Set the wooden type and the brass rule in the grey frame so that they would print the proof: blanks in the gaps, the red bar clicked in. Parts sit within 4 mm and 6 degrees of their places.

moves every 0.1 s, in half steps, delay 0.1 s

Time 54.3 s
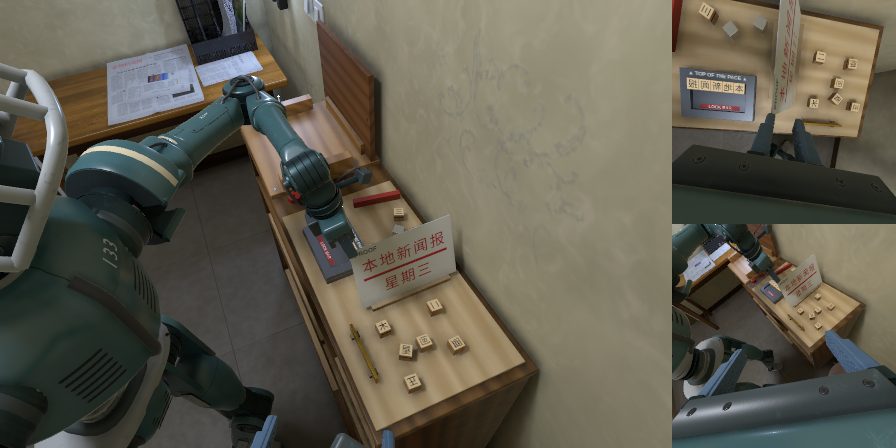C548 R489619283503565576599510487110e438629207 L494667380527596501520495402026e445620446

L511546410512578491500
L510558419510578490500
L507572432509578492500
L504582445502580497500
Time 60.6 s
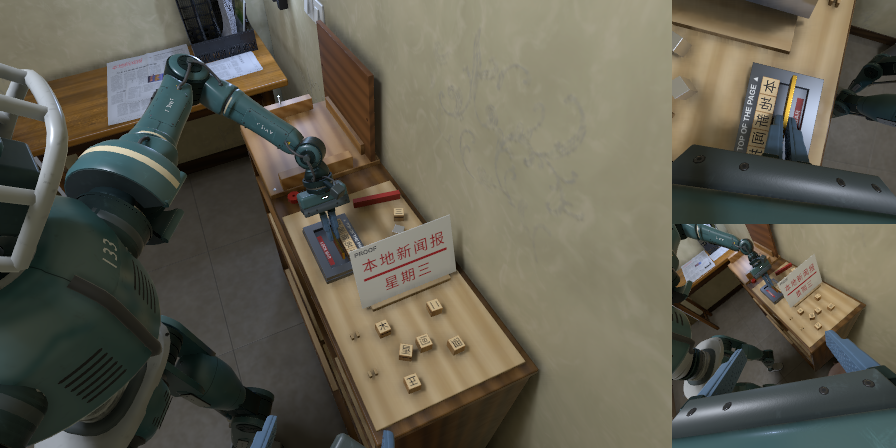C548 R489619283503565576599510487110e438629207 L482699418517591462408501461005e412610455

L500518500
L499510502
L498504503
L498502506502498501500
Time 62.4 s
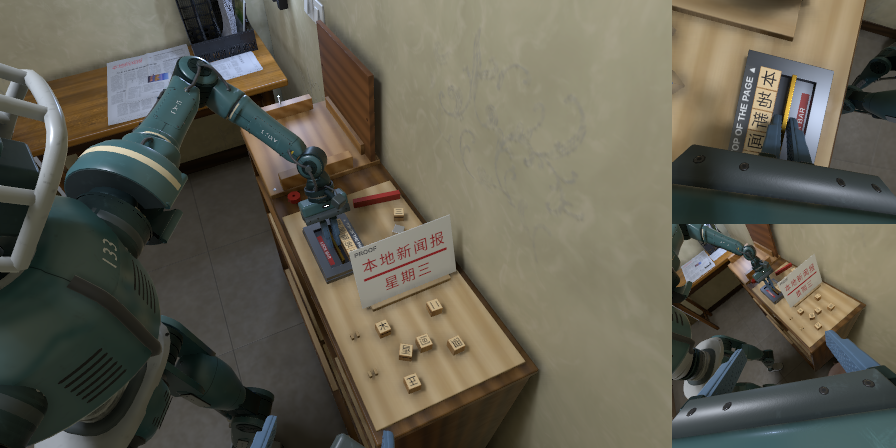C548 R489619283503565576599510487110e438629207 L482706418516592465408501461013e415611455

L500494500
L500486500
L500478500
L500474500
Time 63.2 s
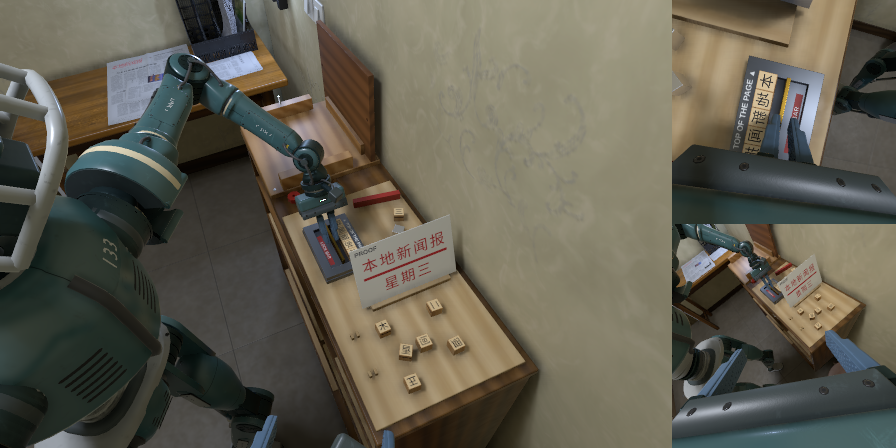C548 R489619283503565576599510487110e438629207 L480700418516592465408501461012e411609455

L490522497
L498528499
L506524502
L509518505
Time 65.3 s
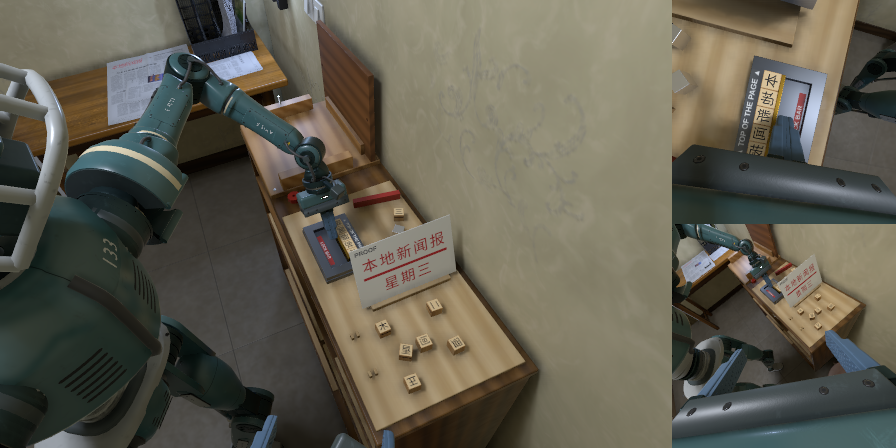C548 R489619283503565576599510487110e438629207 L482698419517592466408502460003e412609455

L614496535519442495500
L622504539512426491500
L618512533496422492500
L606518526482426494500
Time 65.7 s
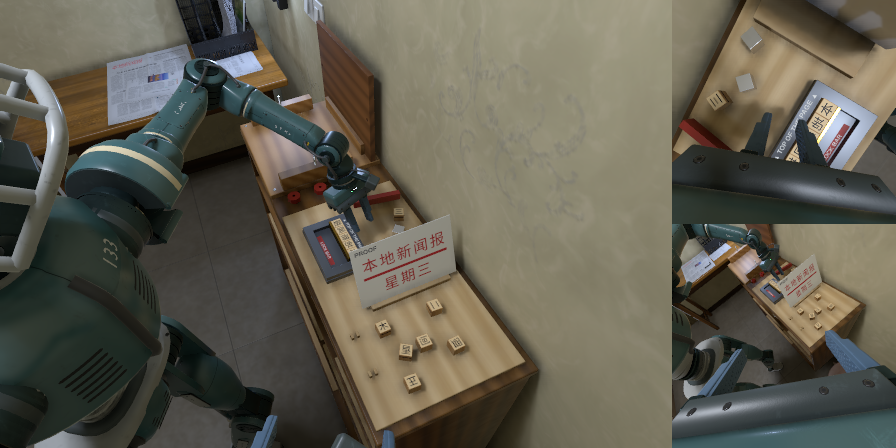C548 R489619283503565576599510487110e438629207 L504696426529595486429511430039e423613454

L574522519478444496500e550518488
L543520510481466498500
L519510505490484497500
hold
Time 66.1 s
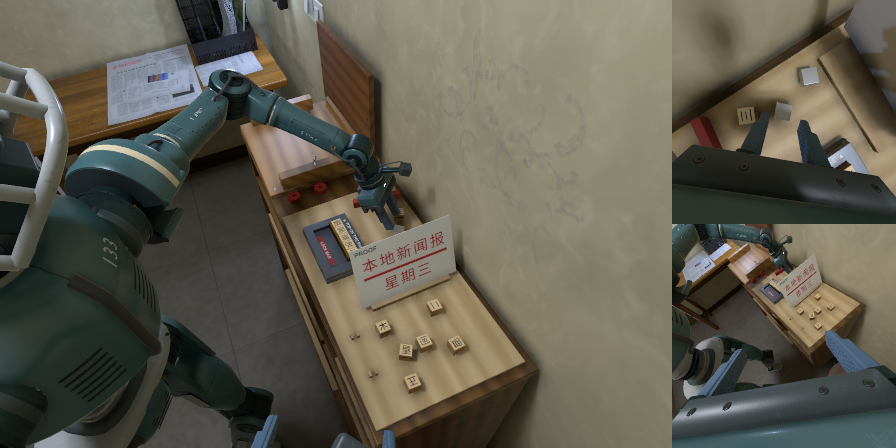C548 R489619283503565576599510487110e438628207 L520700430537592487463501407040e433618451

L499502502500498500500
hold
hold
L504508498500504500500
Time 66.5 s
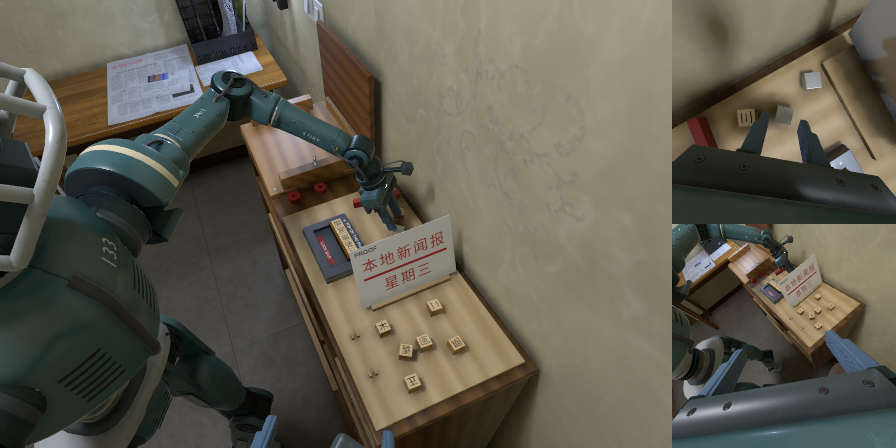C548 R489619283503565576599510487110e437629207 L521700431538592486466500406040e434618451

L505516496500506500500
L509524495500506500500
L511528496500504500500
L509524495
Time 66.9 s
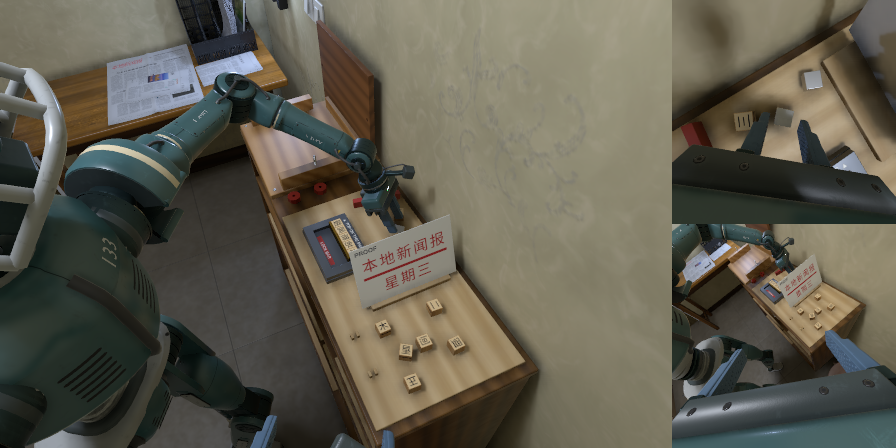C548 R489619283503565576599510487110e437629207 L522703430537592485463500407040e436619450

L505516496
L503508500
hold
hold
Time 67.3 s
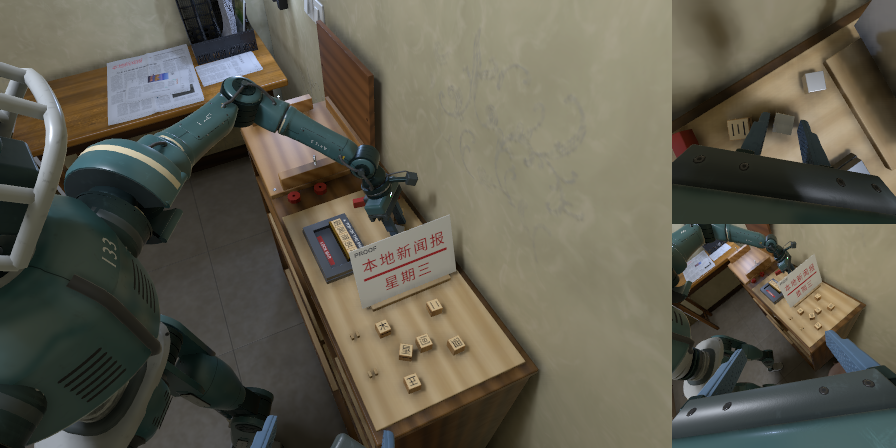C548 R489619283503565576599510487110e437629207 L523707429537592485462500407040e438621449

L500500500500500500460
hold
hold
hold
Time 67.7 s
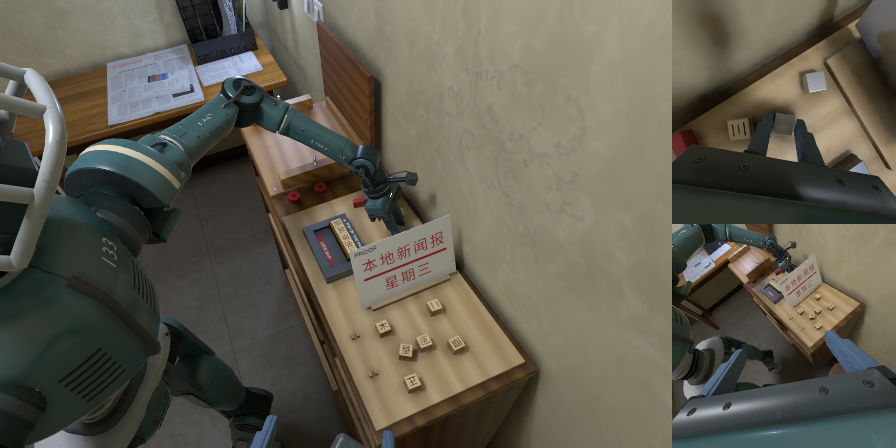C548 R489619283503565576599510487110e437629207 L523707429537592485462500407026e438621449

hold
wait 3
L500492500
L500480500
L499462502
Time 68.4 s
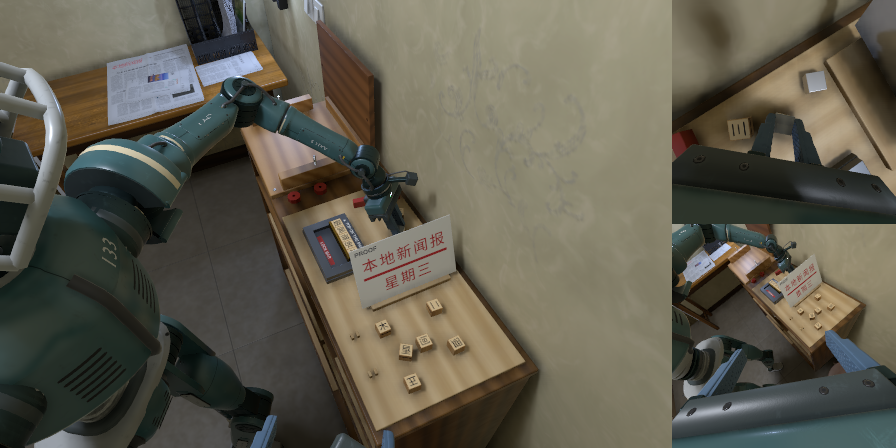C548 R489619283503565576599510487110e437629207 L523707429537592485462500407025e438621449

L490450503503502500500
L459448504511510499500
L424458504523520500500
L398470507532534502500
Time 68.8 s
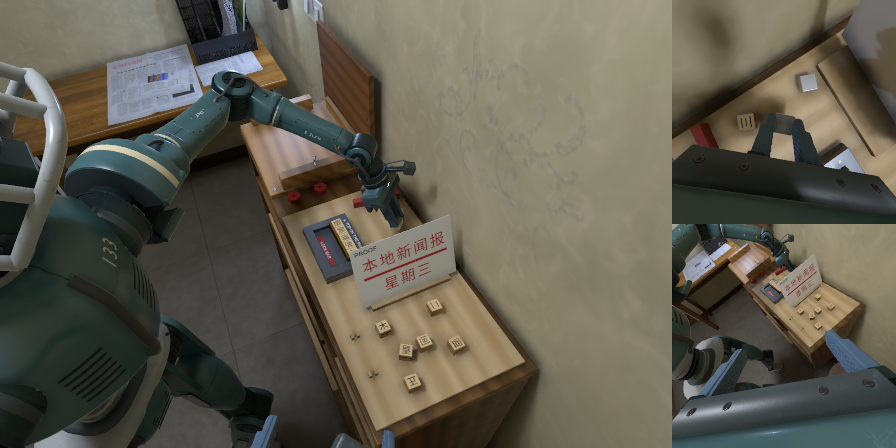C548 R489619283503565576599510487110e437629207 L520698430537592487460503409025e433617452

L388480507535544504500
L382490505528552506500e412470513
L380496501513556510500e414472504
L388502494490556513500e420474499
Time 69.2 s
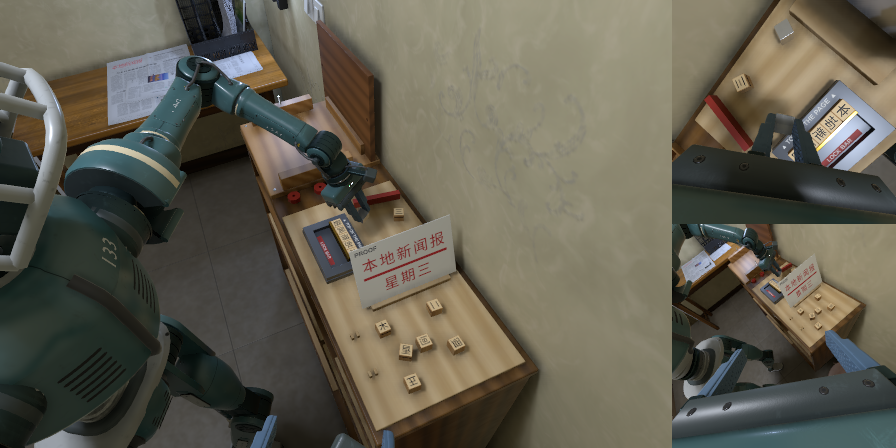C548 R489619283503564576599510487110e438629207 L497693431533594498435521427025e415610455

L398506492472556516500e434476497
L426510491465546513500e460492497
L453512492465532506500
L478510493476518504500
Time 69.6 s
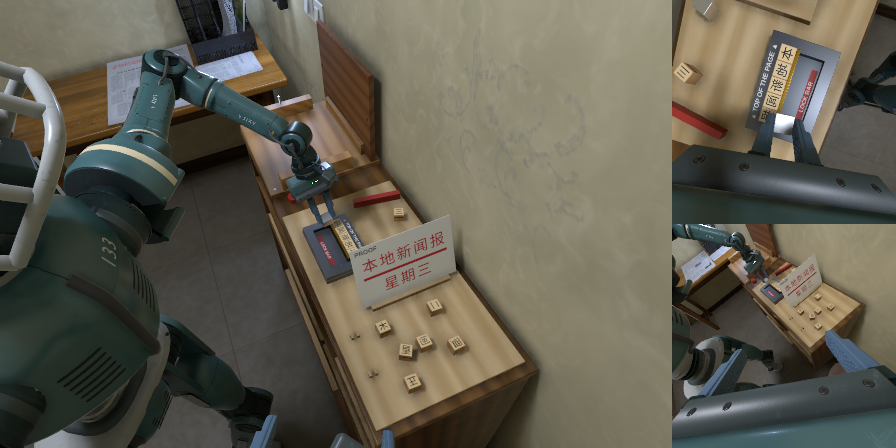C548 R488619283503565576599510487110e438628207 L477694429520595475411507455025e401606455

hold
L500500500
hold
hold
L500508500
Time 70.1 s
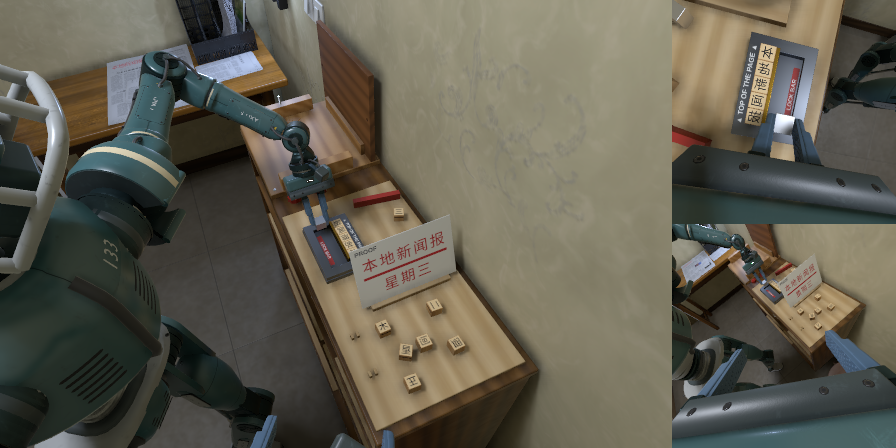C548 R489619283503565576599510487110e438629207 L474695429516592463408501462025e401607455

L498520499
L498528499500498500500
L499530502
L499528502
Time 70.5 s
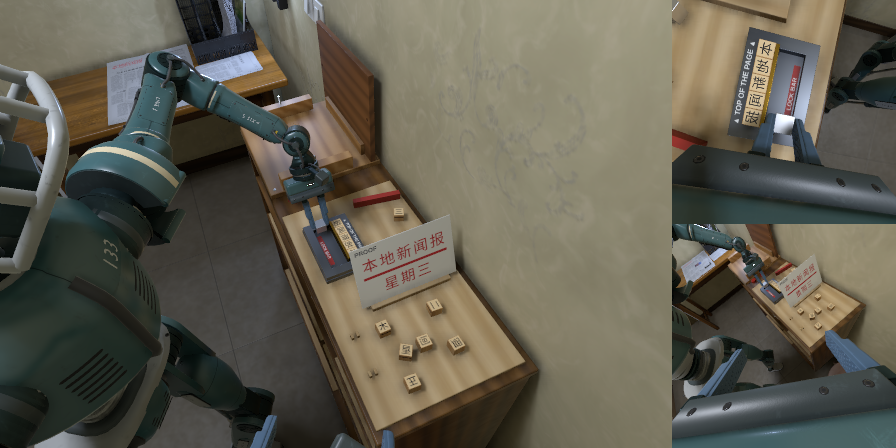C548 R489619283503565576599510487110e438629207 L474698428516592464408501461025e402607455

L499522502
L499514504
L498508506
L499506504
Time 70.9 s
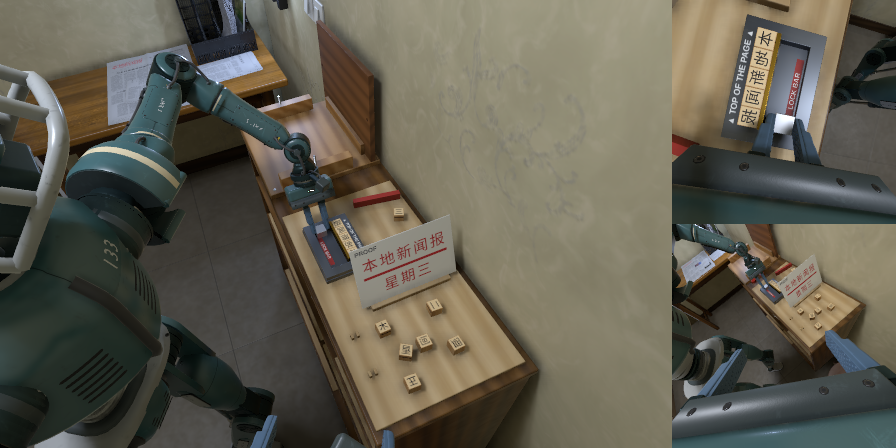C548 R489619283503565576599510487110e438629207 L473703429516592464408501461025e405608455

L499508502
L499508502
hold
hold
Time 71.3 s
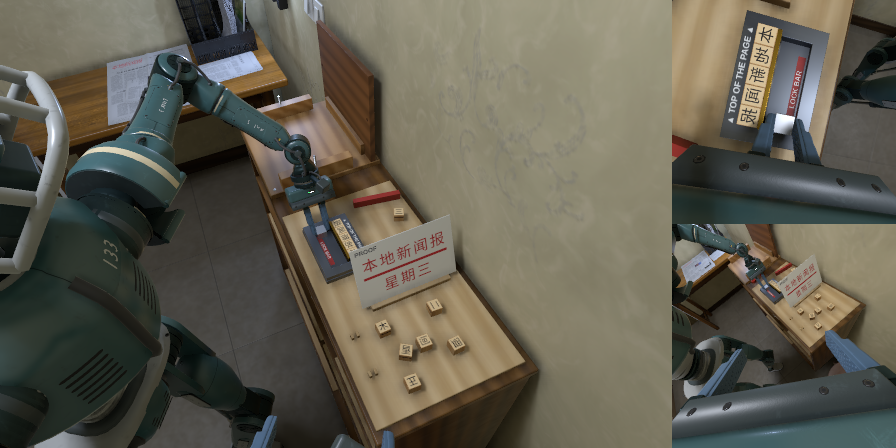C548 R489619283503565576599510487110e438629207 L473704429517592463408501461025e405608455

L499504502502500501510
L499504502502500501505
hold
hold
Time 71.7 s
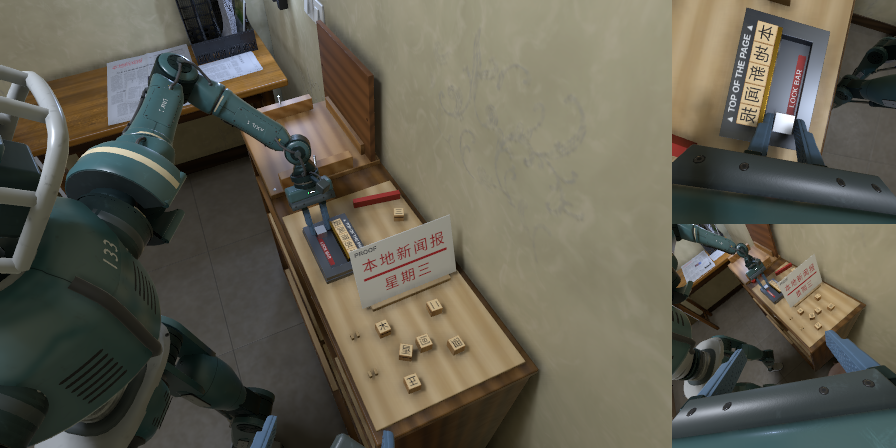C548 R488619283503565576599510487110e438629207 L473705430516592464408501461030e406608455

L500498500
L500490500
L500478500
L502464501
L512460507507494498510
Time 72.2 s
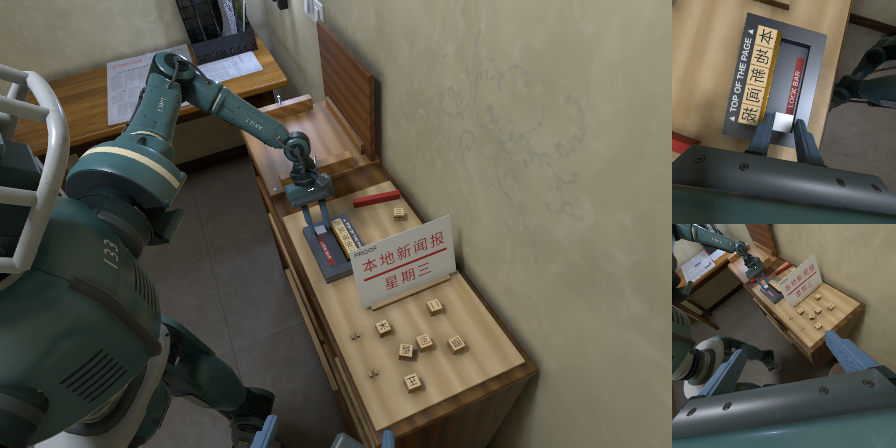C548 R489619283503565576599510487110e438629207 L473702430516592464408501461030e404608455

L541468516525480494500
L564480525539466492500
L578488530543452487500
L583494534539444482500
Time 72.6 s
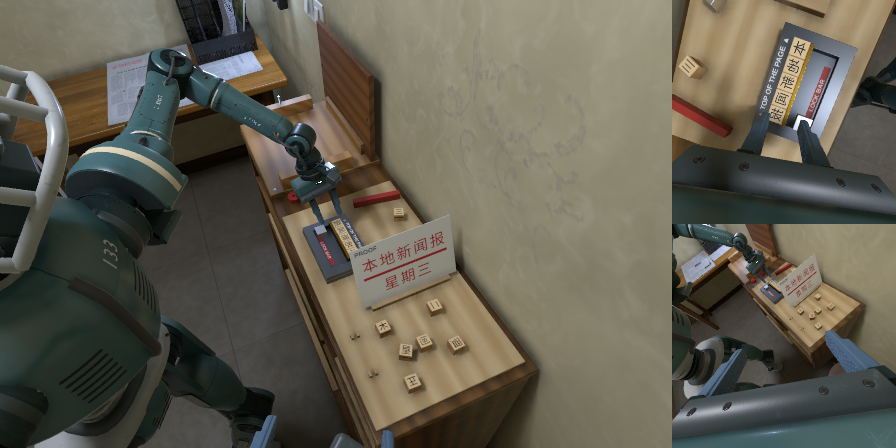C548 R489619283503565576599510487110e438629207 L482696433524596486416513447040e405606455

L588496533527438481500
L594498532510434480500
L595504528488434483500
L593508521468440486500
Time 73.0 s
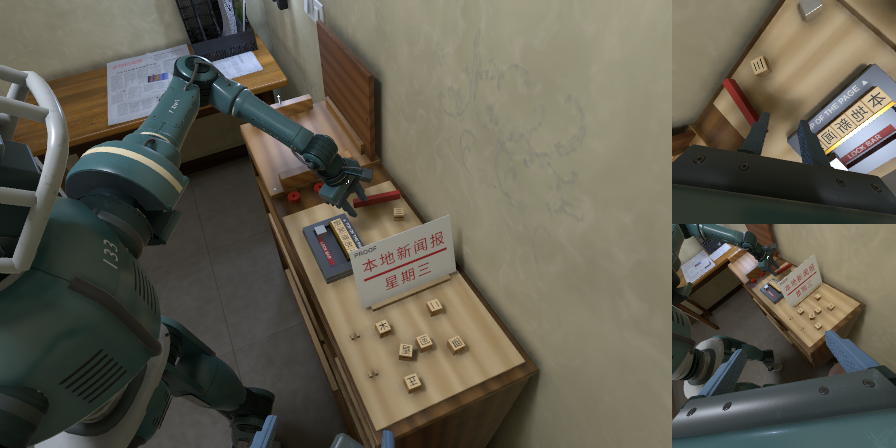C548 R489619283503565576599510487110e438629207 L501695440535593513449531420040e416611455

L588512517458444485500
L579516516458448485500
L555518510464460487500e535512491
L534518506475476490500e521504496
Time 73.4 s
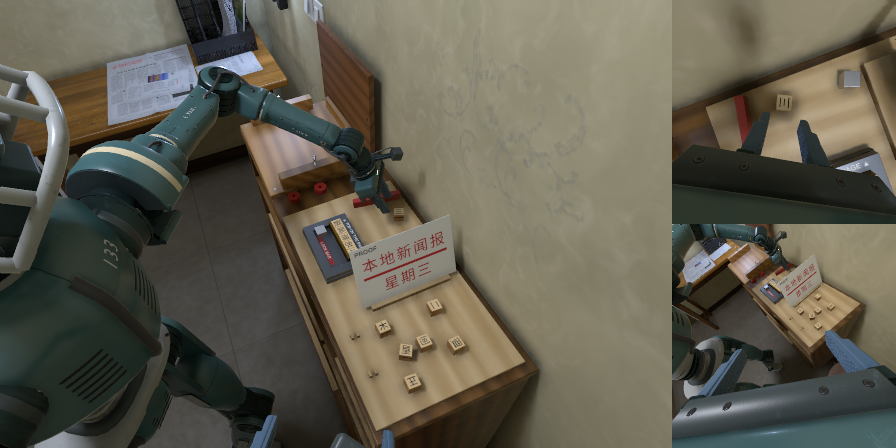C548 R489619283503565576599510487110e438629207 L518698444542591502487508401040e427616453

L513512503489488494500e510500497
L504504501497496498500
hold
hold
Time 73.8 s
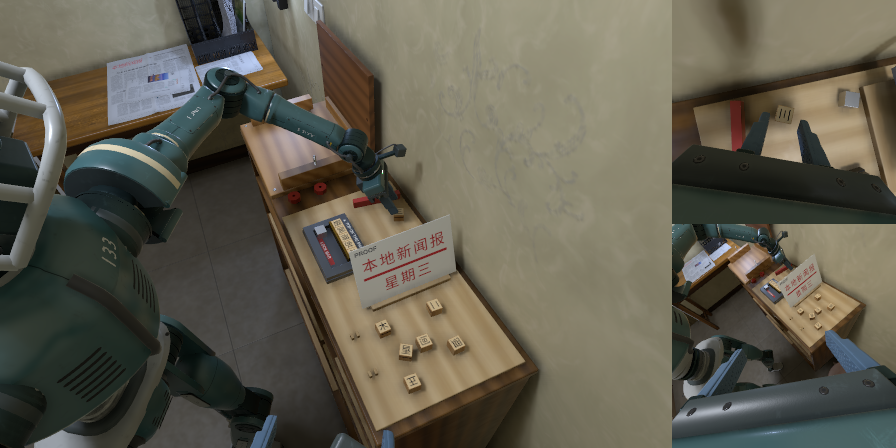C548 R489619283503565576599510487110e437628207 L521700444545589498495500400040e430617452

L503508500
L507516498500500500500
L511526496
L512528497
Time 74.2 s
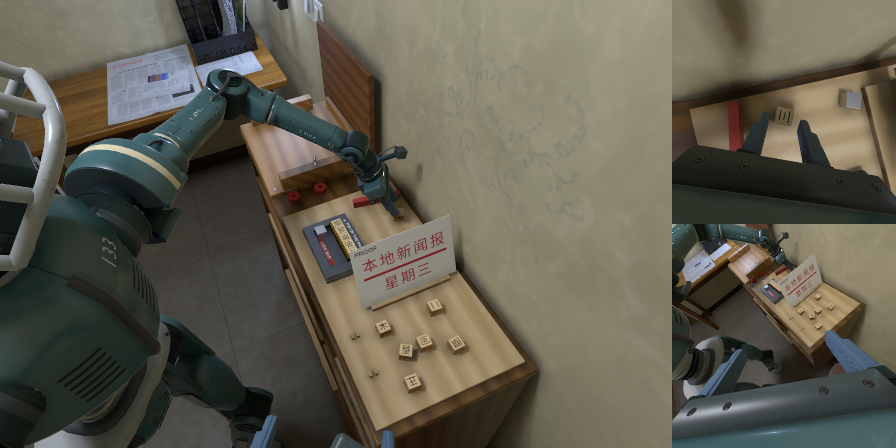C548 R489619283503565576599510487110e437628207 L522702444545589498495500400040e432617452

L512526497
L510518500
hold
L502502501
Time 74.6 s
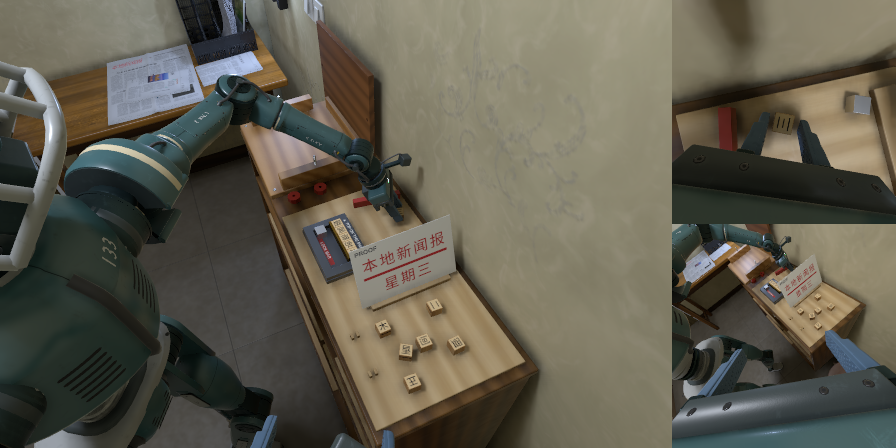C548 R489619283503565576599510487110e437628207 L525707444545589498495500400040e435620450

hold
L500500500498500499460
hold
hold
hold
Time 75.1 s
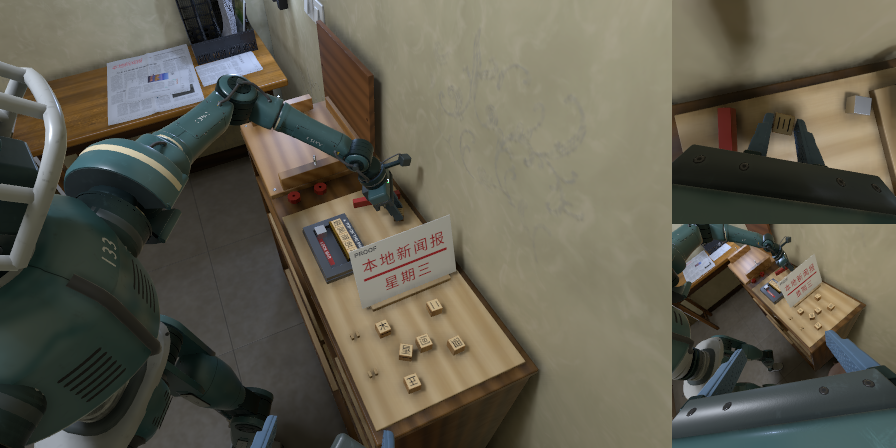C548 R489619283503565576599510487110e437628207 L525707444545589497495499400026e435620450

hold
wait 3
L498492499
L498482499
L500468500
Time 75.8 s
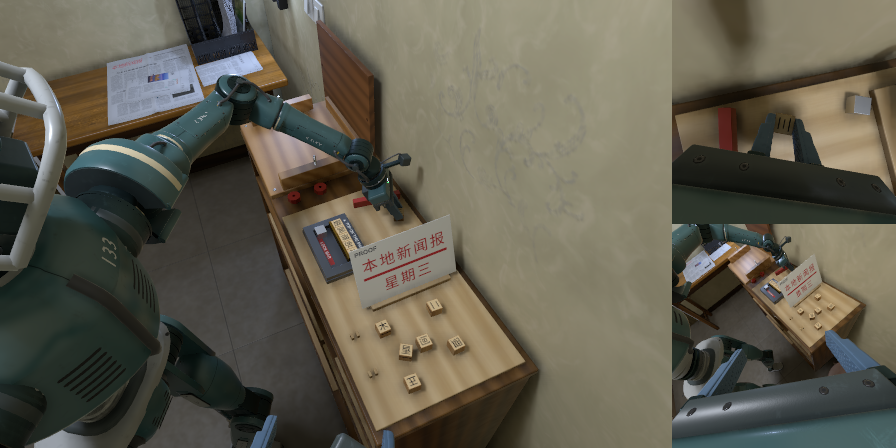C548 R489619283503565576599510487110e437628207 L524706444545589497495499400025e435620451

L496458499503502502500
L472456491511510506500
L445458483519522507500
L423468476533536510500
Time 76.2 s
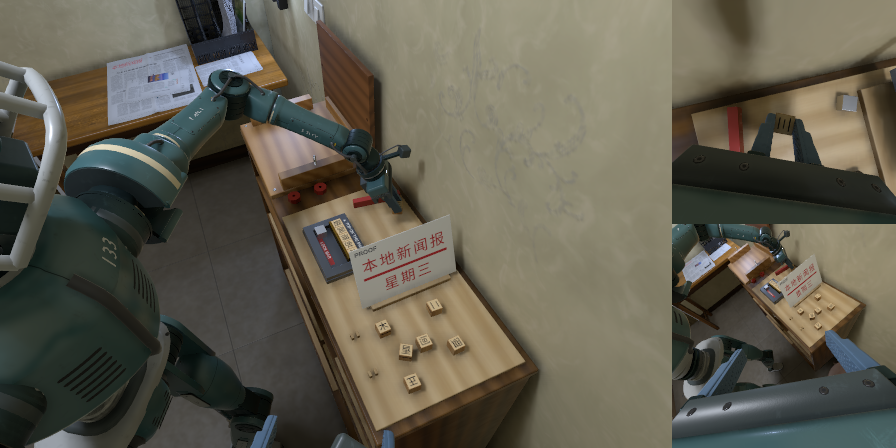C548 R489619283503565576599510487110e437628207 L522699443543590499493503400025e431617452

L411478472540548513500
L408486469540556513500
L406492468535558514500e444482510
L405496462515562514500e438482505
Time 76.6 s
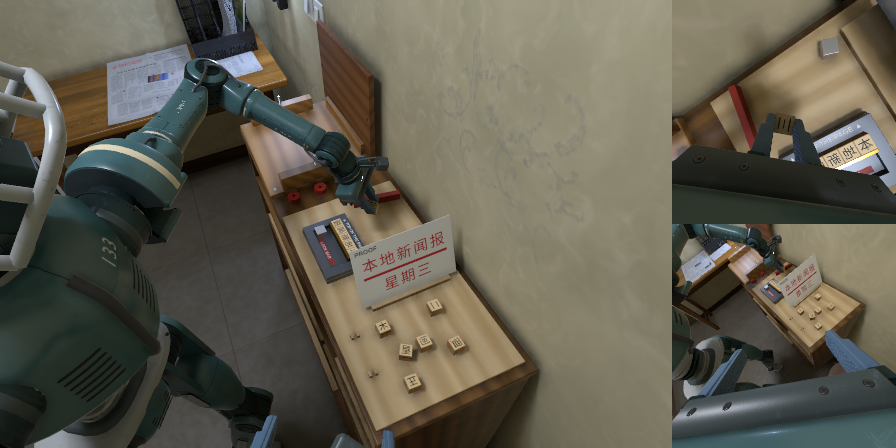C548 R489619283503565576599510487110e437628207 L505693437538592510461526412025e420612455

L406500458492566517500e429478503
L413506458472564516500
L423508459461560515500
L441508465456550511500
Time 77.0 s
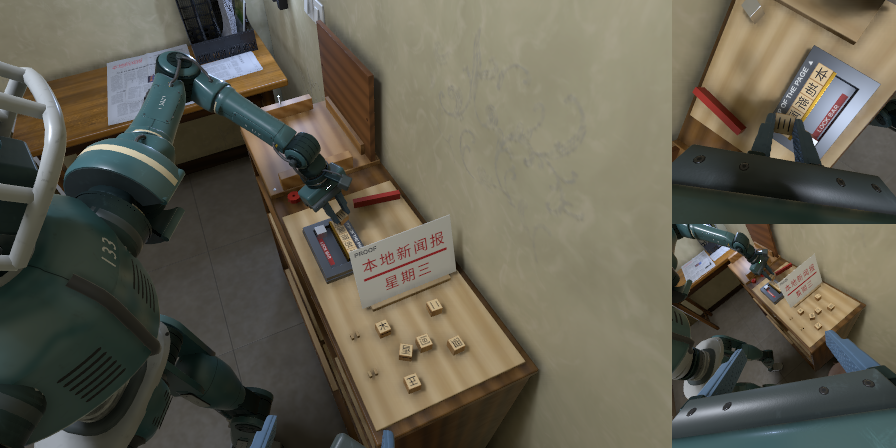C548 R488619283503564576599510487110e437628207 L485693429530595494424520439025e406607455

L462510473457538507500
L479508484468524503500
hold
L500500497
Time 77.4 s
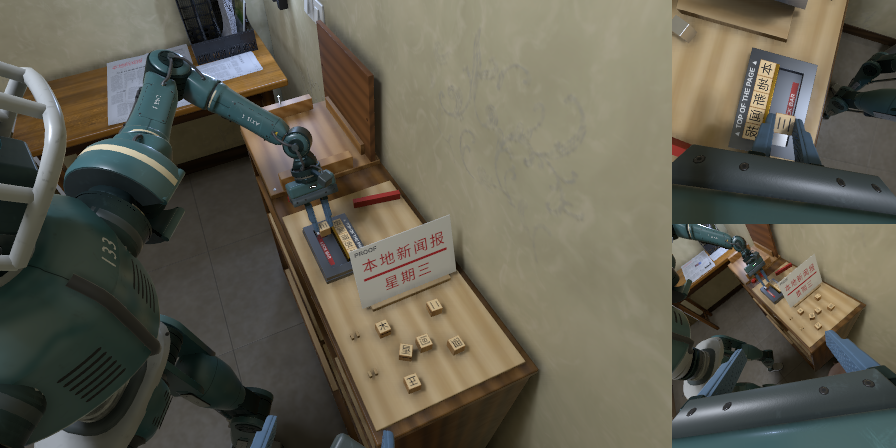C548 R489619283503565576599510487110e437628207 L476695423518590461408501460025e403607455

L501500498500500500500
hold
hold
L502510501
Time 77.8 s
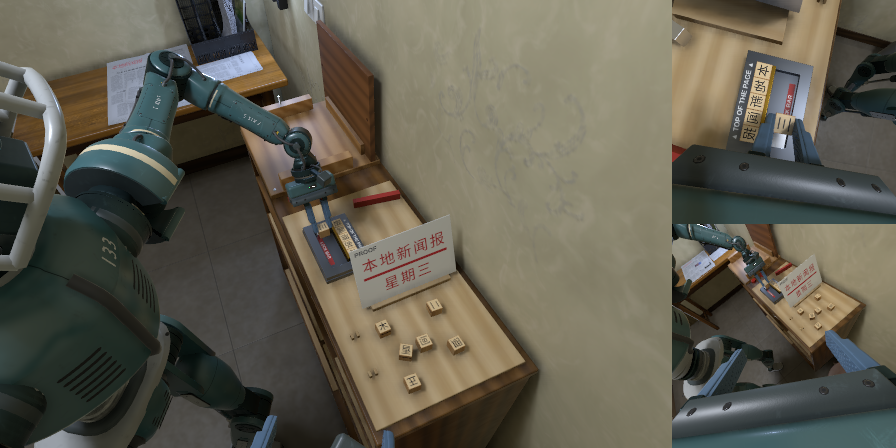C548 R489619283503565576599510487110e437628207 L476695422518589459408501462025e403607455

L502520501
L500528503
L499530502
L500526500
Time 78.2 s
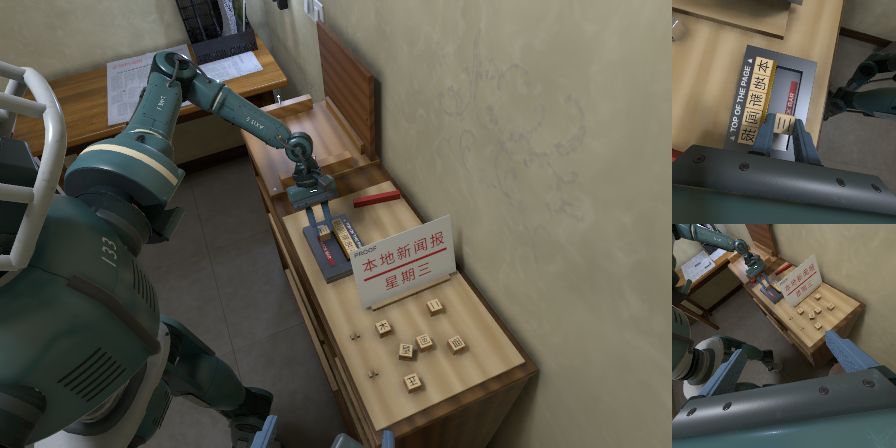C548 R489619283503565576599510487110e437628207 L476699423518589459408501461025e405607455

L499520502
L499512504
L496508505
L498508503
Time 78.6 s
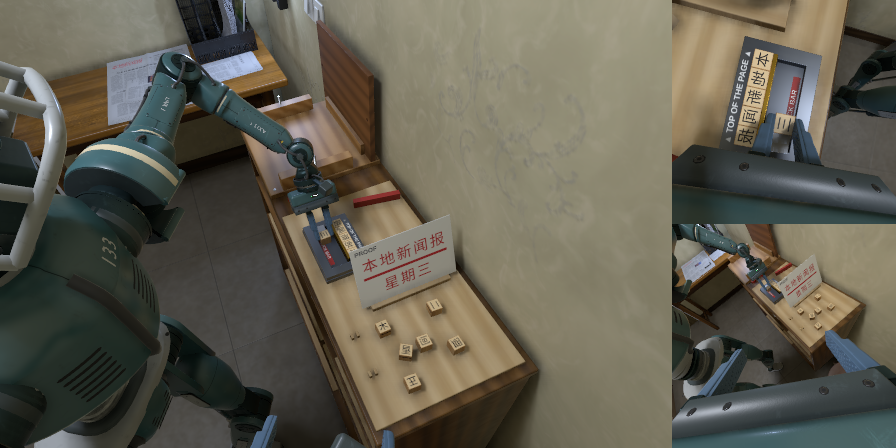C548 R489619283503565576599510487110e437628207 L476703423518589459408501461025e407608455

L499510502
hold
hold
L500502503502500501510
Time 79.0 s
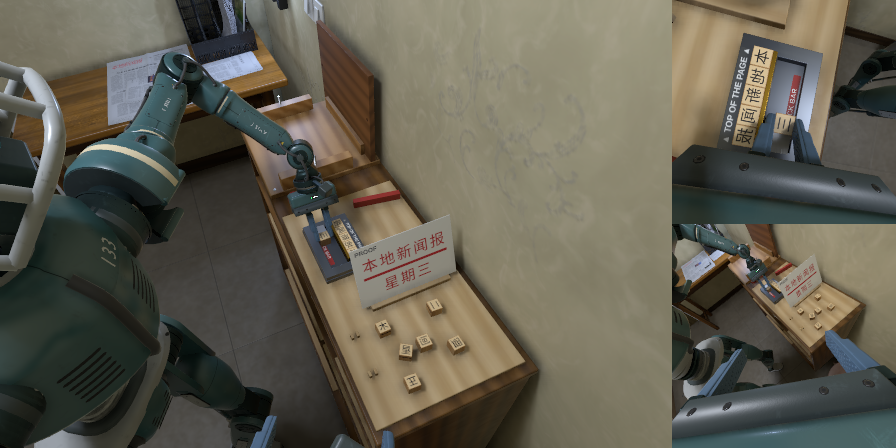C548 R488619283503565576599510487110e437628207 L476704423518589459408501461025e408609455

L500502503502500501505
hold
hold
hold
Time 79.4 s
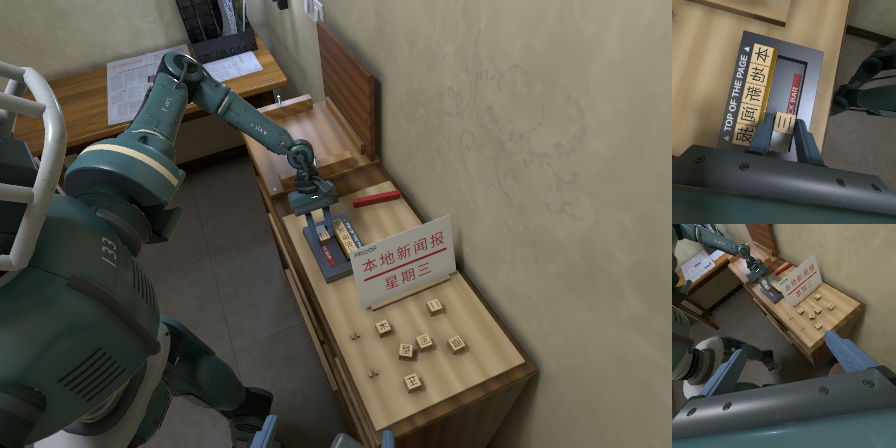C548 R489619283503565576599510487110e437628207 L476704424517590459408500461030e408609455

L500490500
L500478500
L500460500e473496499
L503442500503498500510
L507422498516490499500
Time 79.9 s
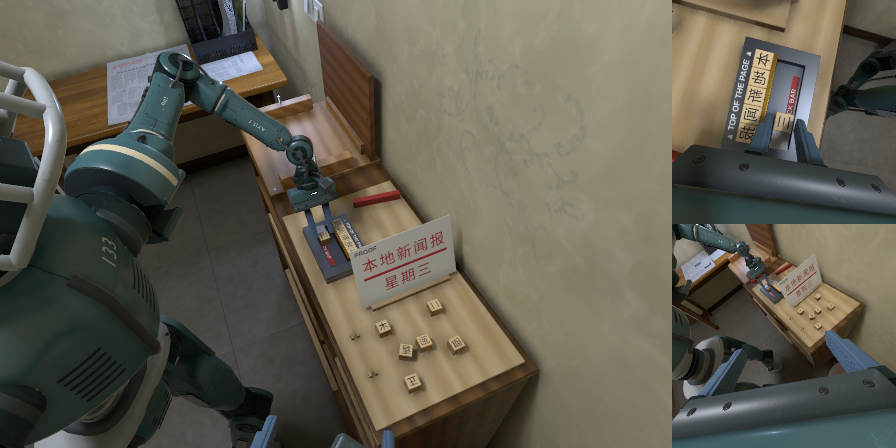C548 R489619283503565576599510487110e437628207 L476700424518590459408501461030e406608455

L513408493532480502500
L527406478542468502500
L540410468543460500500
L558422451538454494500
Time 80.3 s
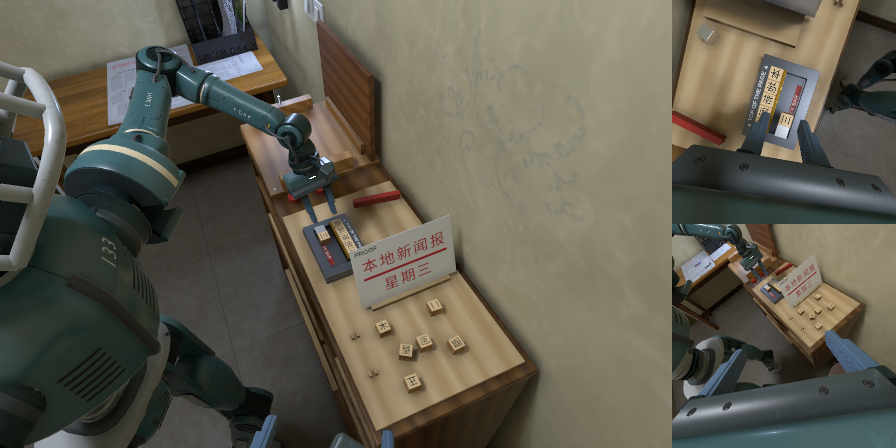C548 R488619283503565576599510487110e437628207 L479682422521596480413509451040e401603455

L570434435528450486500
L578450419510452480500
L582466410496454476500
L585484404483458477500
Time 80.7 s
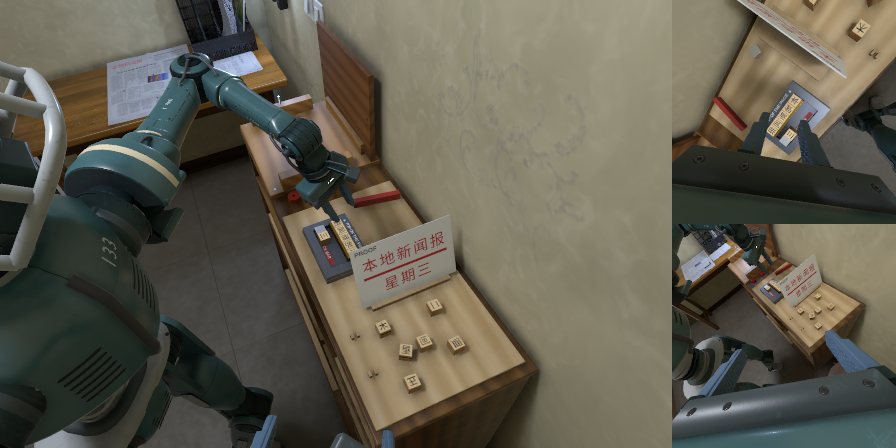C548 R489619283503565576599510487110e437628207 L492668409530595508435526428040e420610455

L584498401475460480500
L580508400471460488500e604538454
L580518400471460492500e601532444
L579526401471462495500e592538437
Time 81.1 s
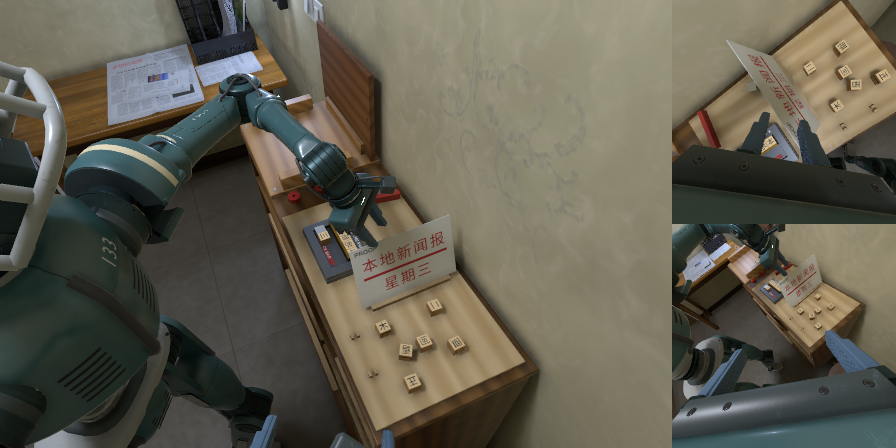C548 R489619283503565576599510487110e437628207 L510666388541591504463521409040e444619447

L575536403470462497500e581542431
L572546407470460500500e572540429
L571554411474460500500e566540425
L566564417480460503500e560544415
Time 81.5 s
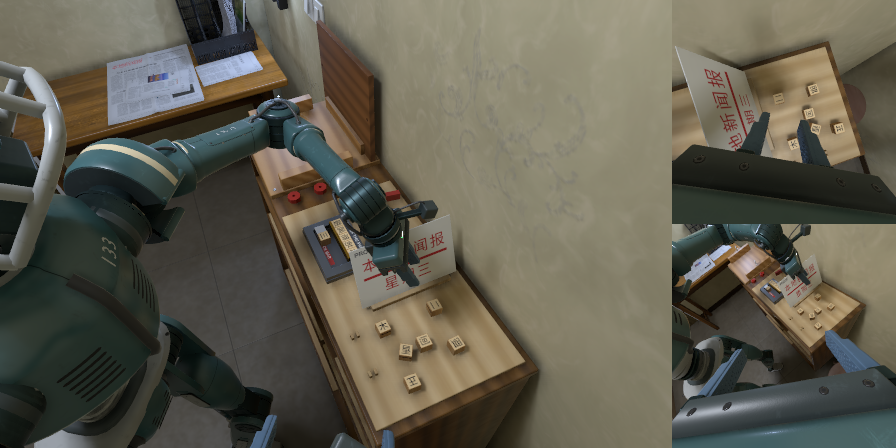C548 R488619283503565576599510487110e437628207 L526673368542590497491501400040e462627432

L560576425489458504500e555548403
L551588441500456503500
L539592457507458501500
L522576479511466499500
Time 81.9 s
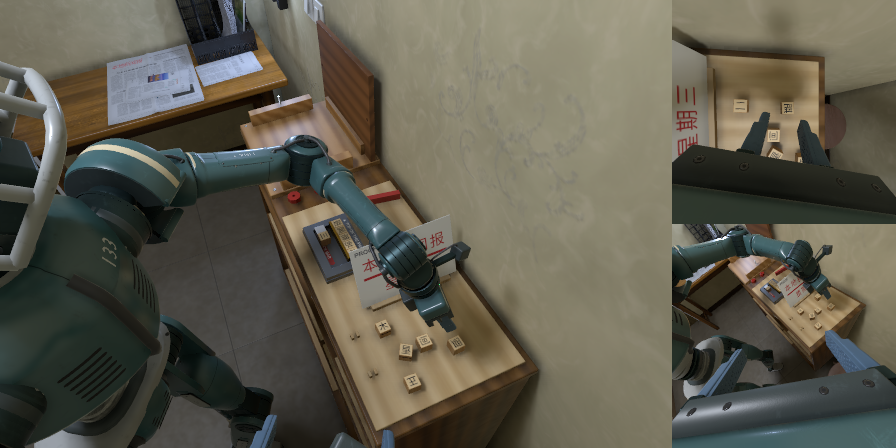C548 R489619283503565576599510487110e438628207 L539688352541591502521493403040e474637412

L508552496512476497500
L502528504510486497500
L500512503
hold
